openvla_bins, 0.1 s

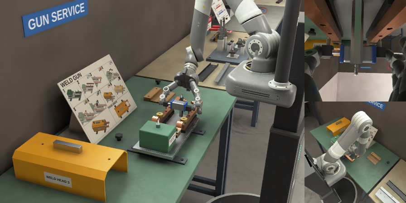R 117 9 1689, -31 84 -44, 92 16 -35, 123, tips 0 -76 176, 30 94 176, 0 70 179, -30 95 176. Base. Camera 851, 0 -91 -42

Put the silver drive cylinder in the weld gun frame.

128 129 128 128 128 128 182 128 128 128 128 128 128 128 128 128 128 128 128 128 128 128
